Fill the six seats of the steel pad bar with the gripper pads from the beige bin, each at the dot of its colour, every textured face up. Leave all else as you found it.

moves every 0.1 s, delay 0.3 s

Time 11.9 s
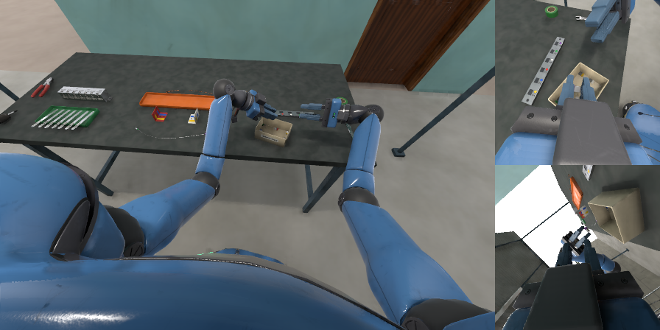C557 R552617392406515531500590457026e581622300 L531624395582555517506520402017e468632318

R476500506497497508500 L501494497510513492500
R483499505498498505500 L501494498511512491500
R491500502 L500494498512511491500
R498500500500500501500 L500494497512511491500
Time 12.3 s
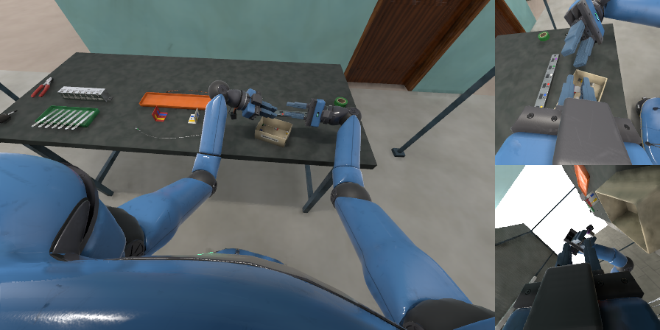C557 R540617395403503526490588453026e577621302 L531622394589545508491533406017e466632319

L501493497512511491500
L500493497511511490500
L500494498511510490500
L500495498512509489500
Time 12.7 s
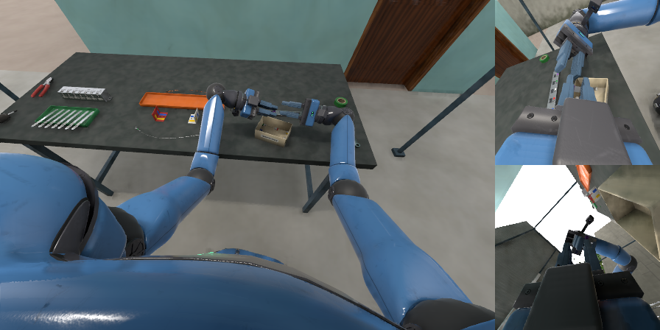C557 R537617396403500525487587452026e576619304 L532619393595532498481551416017e465631320

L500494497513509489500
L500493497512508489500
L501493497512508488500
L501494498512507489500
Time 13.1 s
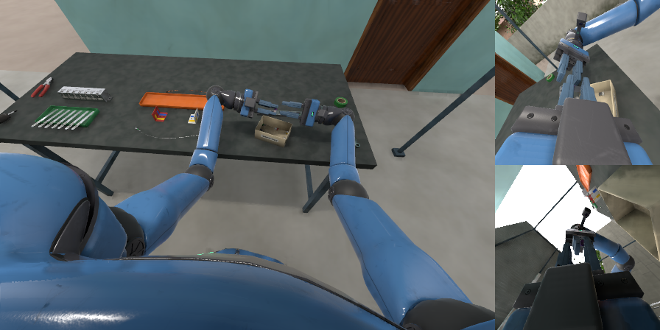C557 R537617396403500525487587452026e576620304 L532617392598517488479569431017e464629322

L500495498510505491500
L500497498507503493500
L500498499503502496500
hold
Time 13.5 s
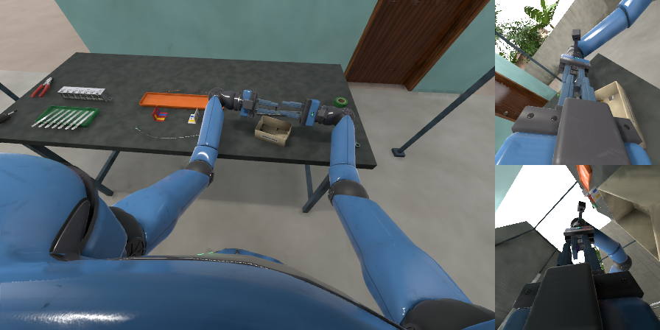C557 R537617396403500525487587452026e575620304 L532614391598504479485584447017e464626325

hold
hold
R498499500500501499500
R497499500500503498500
R495500500499506497500
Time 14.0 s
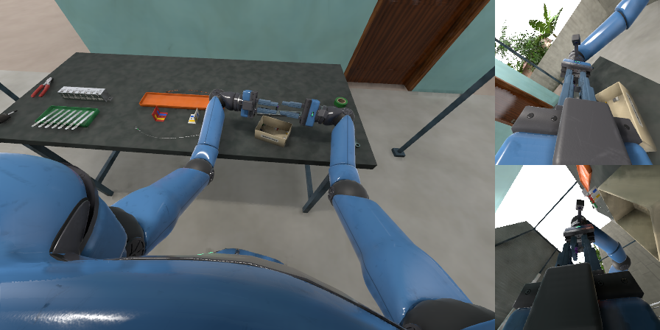C557 R537617396403500525487587452026e575620304 L532613390597500476488586451017e464625326

R493500501499507496500
R493500501499507496500
R495500500499506497500
R498500500500504498500
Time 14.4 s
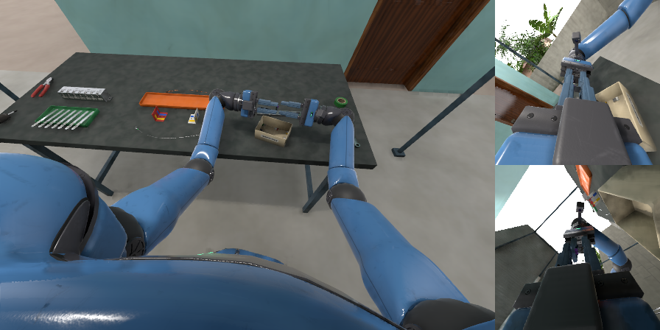C557 R536617396404503529488587452026e574623301 L532613390597500476488586451017e464625326

hold
R500499500
R500499500500500500486
hold
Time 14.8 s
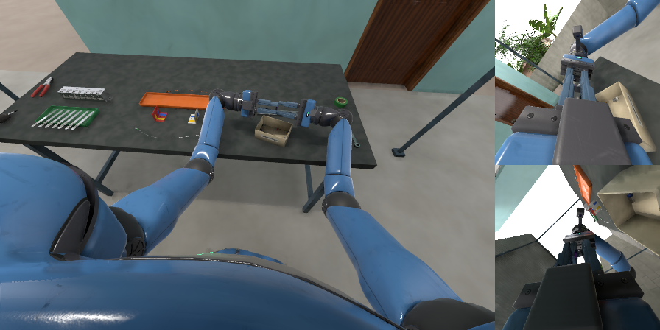C557 R533617397408508538488587452026e572627298 L532613390597500476488586451017e464625326

hold
hold
hold
hold
R500500500500500500493
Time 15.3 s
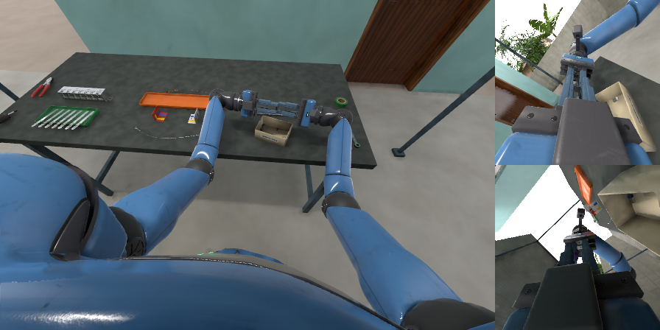C557 R533617397408508538488587452017e572627297 L532613390597500476488586451017e464625326

R500500499500500500504
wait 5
L500500500500500500510
L500500500500500500509
hold
R500499500
L496499501
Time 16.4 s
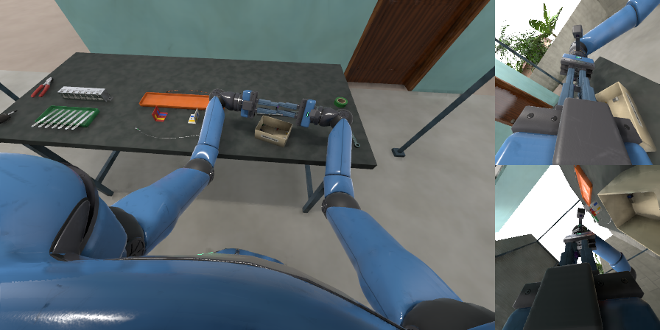C557 R533617397408508538488587452017e572627297 L532613390597500476488586451017e464625326

L490499502
R501501501501500499500 L479500504500499502500
R504502504502502495500 L467500508499497505500
R509504507504504491500 L459500510498495510500
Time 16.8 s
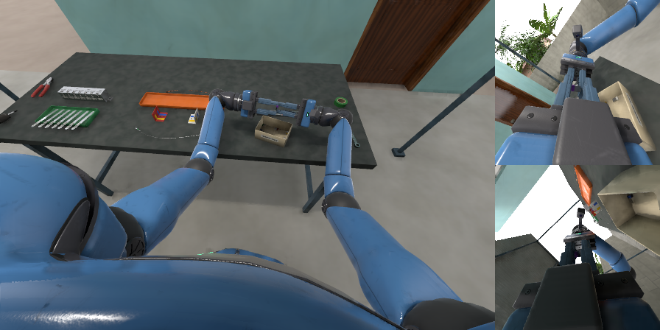C557 R533617397408508538488587452017e572627297 L531613391597500476488586451026e464625326

R513507509507504487500 L454499511498494514500
R515508510508504484500 L453499511497492516500
R515509511507505483500 L453499511497491516500
R515509512507505483500 L454500511497491516500
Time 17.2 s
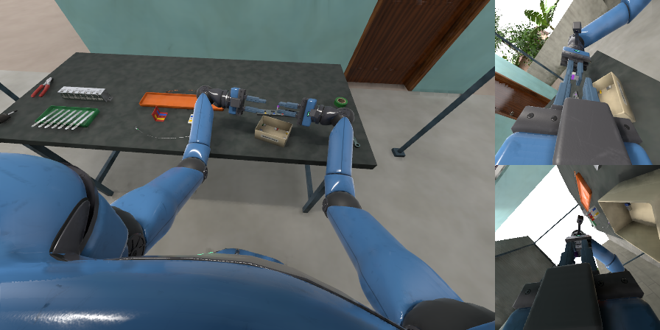C557 R535619399410513541493589455017e573627298 L518613394598508481483584449026e457625327

R515508512507503483500 L456500511497491516500
R515508512507503483500 L463501511497490516500
R515509511506503483500 L475502510497489515500
R515509511506502482500 L485503509498489515500
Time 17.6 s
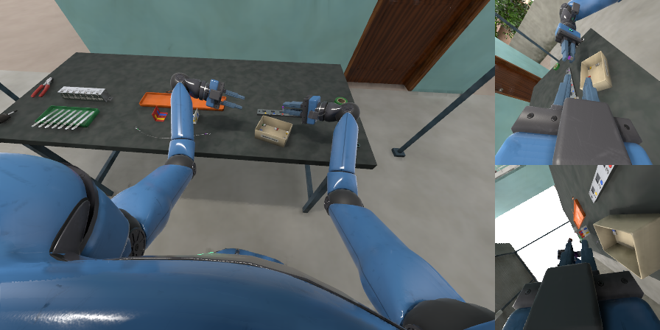C557 R542623404418530549513593466017e574625299 L497613399595531493471576442026e448623329

R515508512505501482500 L492503509498489515500
R515508512505501482500 L494503509498489515500
R515509511504501482500 L494504509498488515500
R515509511504501482500 L494504508499487514500
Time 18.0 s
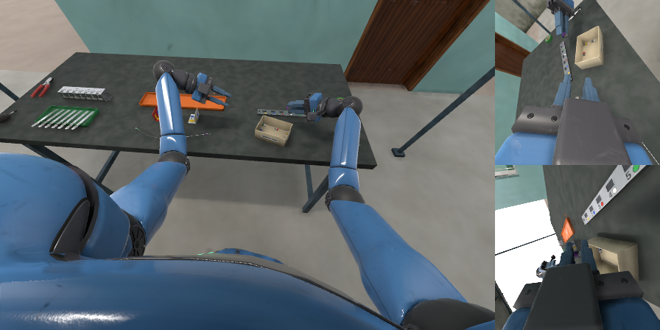C557 R549627409430545555537589475017e574623301 L484614404585552506464565433026e445621330

R515508511504500481500 L494504508499487514500
R515508511503499481500 L494504508499487514500
R515508512502499481500 L494503509500487514500
R515508512501499481500 L495504509500487513500
